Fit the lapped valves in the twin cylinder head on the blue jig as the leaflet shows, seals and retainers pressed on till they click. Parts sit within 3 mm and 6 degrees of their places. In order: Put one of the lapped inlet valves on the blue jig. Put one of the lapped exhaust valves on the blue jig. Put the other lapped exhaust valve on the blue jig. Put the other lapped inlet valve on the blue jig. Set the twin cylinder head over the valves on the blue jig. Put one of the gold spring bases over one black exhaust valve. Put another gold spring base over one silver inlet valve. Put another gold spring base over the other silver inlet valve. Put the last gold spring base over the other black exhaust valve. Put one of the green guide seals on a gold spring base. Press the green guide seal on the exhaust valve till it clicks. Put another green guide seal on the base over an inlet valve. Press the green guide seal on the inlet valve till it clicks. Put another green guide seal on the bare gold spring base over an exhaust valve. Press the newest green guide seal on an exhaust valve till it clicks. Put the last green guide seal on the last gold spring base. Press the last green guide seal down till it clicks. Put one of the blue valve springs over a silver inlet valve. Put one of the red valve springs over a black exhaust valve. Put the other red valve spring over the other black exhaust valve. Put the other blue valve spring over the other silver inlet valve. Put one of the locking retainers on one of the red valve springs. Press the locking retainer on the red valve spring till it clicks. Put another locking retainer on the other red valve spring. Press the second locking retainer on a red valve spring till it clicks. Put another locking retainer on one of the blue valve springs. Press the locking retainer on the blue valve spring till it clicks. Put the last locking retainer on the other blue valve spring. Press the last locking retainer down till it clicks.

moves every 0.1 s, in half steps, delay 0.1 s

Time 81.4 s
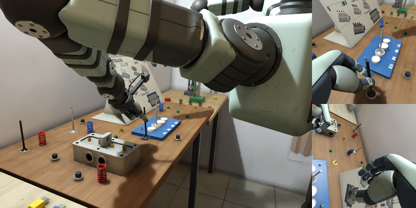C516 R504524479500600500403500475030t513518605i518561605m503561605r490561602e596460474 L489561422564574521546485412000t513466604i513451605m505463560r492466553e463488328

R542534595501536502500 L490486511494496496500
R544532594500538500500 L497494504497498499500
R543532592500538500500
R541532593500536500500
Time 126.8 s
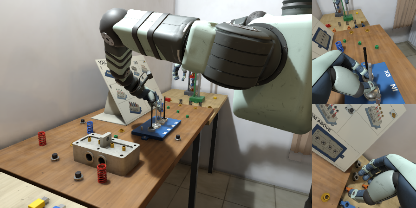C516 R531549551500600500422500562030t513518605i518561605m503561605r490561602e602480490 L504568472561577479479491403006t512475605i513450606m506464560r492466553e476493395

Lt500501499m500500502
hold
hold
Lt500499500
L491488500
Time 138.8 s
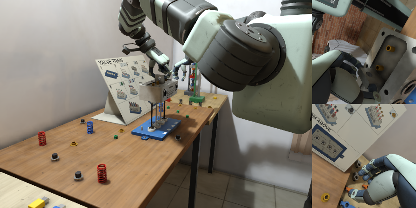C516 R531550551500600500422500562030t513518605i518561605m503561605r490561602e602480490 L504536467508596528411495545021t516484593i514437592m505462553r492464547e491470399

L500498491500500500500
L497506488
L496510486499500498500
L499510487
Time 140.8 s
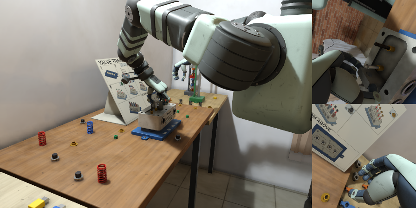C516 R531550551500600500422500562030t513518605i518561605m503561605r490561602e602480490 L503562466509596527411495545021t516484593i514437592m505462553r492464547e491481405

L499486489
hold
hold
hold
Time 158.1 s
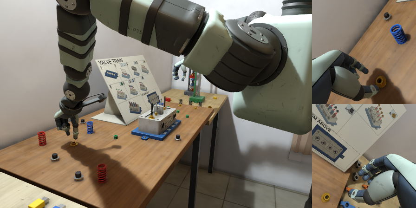C516 R531549551500600500422500562030t513518605i518561605m503561605r490561602e602480490 L430577423505599509580501440017t512481605i513440606m506463562r492466555e466478357

hold
hold
hold
L502518499
L503534501498498501500
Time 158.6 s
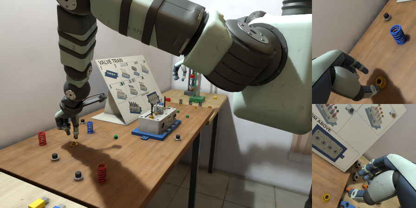C516 R531549551500600500422500562030t513518605i518561605m503561605r490561602e602480490 L430577423505599509580501440017t512481605i513440606m506463562r492466555e466478357

L504538503
L502530504
L502516499
hold
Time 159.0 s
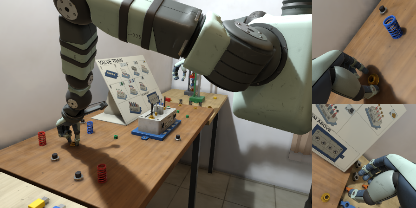C516 R531549551500600500422500562030t513518605i518561605m503561605r490561602e602480490 L430584424505600508581500441017t512481605i513440606m506463562r492466555e465483361

Lt501493500i500505500
Lt501493500i500506500
Lt501492500i500507500
Lt500496499i500503499
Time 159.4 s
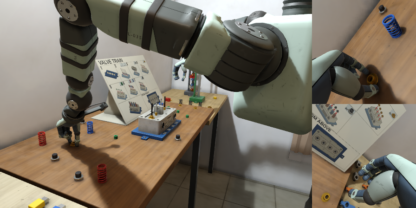C516 R531549551500600500422500562030t513518605i518561605m503561605r490561602e602480490 L430584424505600508581501441014t512480605i513443606m506463562r492466555e465483361

Lt501492498i501507498m500500499r500500499
Lt501491498i501507498m500500497r500500497
hold
Lm500500497
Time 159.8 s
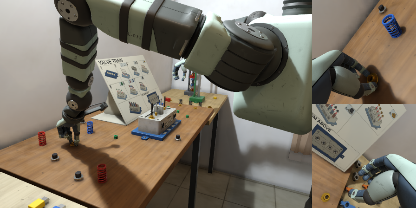C516 R531549551500600500422500562030t513518605i518561605m503561605r490561602e602480490 L430584424505600508581501441004t513474604i513449604m506463560r492466554e465483361

Lm500500497r500500498
Lr500500498
Lm500500498
L502492499
L502472499r500499499e503488488
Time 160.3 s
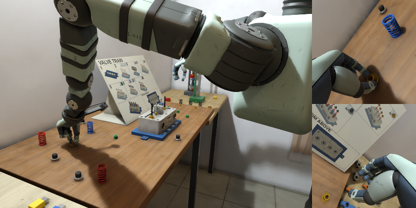C516 R531549551500600500422500562030t513518605i518561605m503561605r490561602e602480490 L430584424505600508581501441004t513473604i513449605m506463557r492466551e465483361

L513444505t500496499
L532420512t500497499i500503499
L553414524
L570424536m500500501
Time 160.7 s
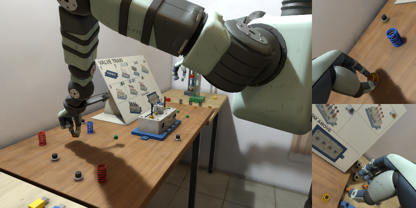C516 R531549551500600500422500562030t513518605i518561605m503561605r490561602e602480490 L433574425505600508581501441004t513473604i513449605m506463556r492465550e467476358

L581438541r500500501
L587450545
L591460548
L595466548
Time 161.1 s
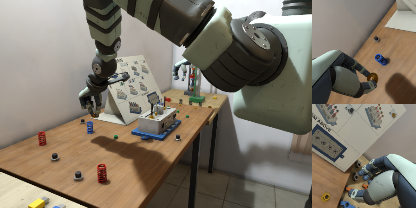C516 R531549551500600500422500562030t513518605i518561605m503561605r490561602e602480490 L449561434505600508581501441004t513473604i513449605m506463557r492465551e474465363

L597472547
L595476548e543480564
L596478550
L596480550
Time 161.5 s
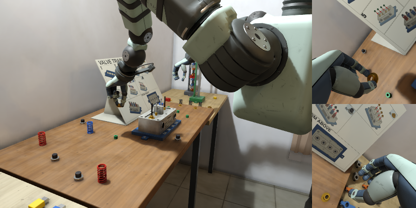C516 R531549551500600500422500562030t513518605i518561605m503561605r490561602e602480490 L469554445505600508581501441004t513473604i513449605m506463557r492465551e483458376

L596482550
L596486550
L587494543
L566506533
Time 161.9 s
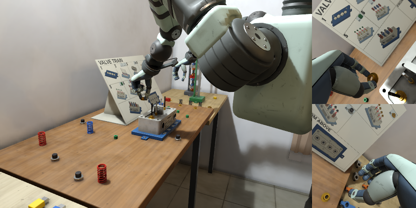C516 R531549551500600500422500562030t513518605i518561605m503561605r490561602e602480490 L490551456505600508580501441004t513473604i513449605m506463557r492465551e497455389

L542510518
L516506506
hold
hold
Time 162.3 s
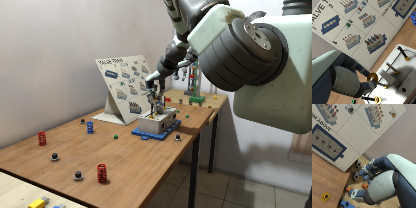C516 R531550551500600500422500562030t513518605i518561605m503561605r490561602e602480490 L500552461505600508581501441004t513473604i513449605m506463557r492465551e504456396

hold
hold
hold
L498498496
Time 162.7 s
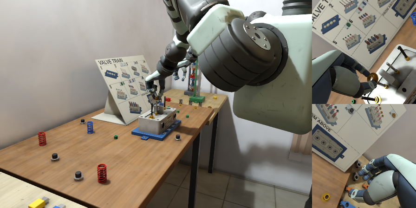C516 R531549551500600500422500562030t513518605i518561605m503561605r490561602e602480490 L500552461506599508580501441004t513473604i513449605m506463557r492465551e504456396

L497498495
hold
hold
hold
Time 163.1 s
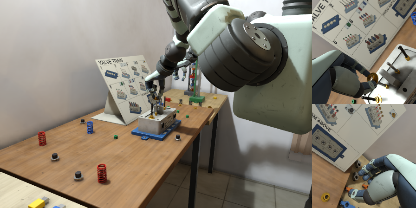C516 R531549551500600500422500562030t513518605i518561605m503561605r490561602e602480490 L500552461506599508580501441004t513473604i513449605m506463557r492465551e504456396

L500500496
L499502494503502501500
L499508494
L498514496
L499526498
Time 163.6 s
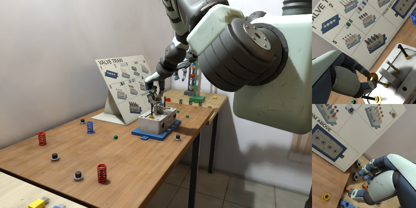C516 R531549551500600500422500562030t513518605i518561605m503561605r490561602e602480490 L500553461505599509580501440004t513473604i513449605m506463557r492465551e503456396

L501540497
L500550496
L501548497
L499542498
